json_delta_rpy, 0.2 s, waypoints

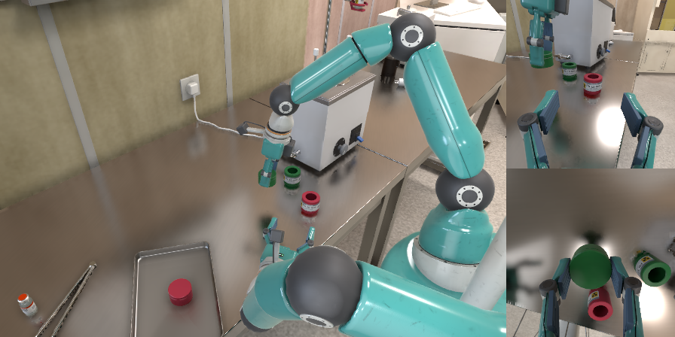R 491 -328 98, 15 -3 -99, -20 -98 0, 48. L 415 -158 80, -22 -98 0, -98 22 0, 78. Camera 420 463 710, 11 -80 -60, -99 -14 0

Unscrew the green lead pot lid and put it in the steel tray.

{"right": {"position": {"x": 29.5, "y": 45.8, "z": -0.4}, "rotation": {"roll": 0.2, "pitch": -0.6, "yaw": -3.5}, "grip": 0.41}, "left": {"position": {"x": 1.8, "y": 6.2, "z": -0.3}, "rotation": {"roll": 0.0, "pitch": -0.1, "yaw": -0.1}}}
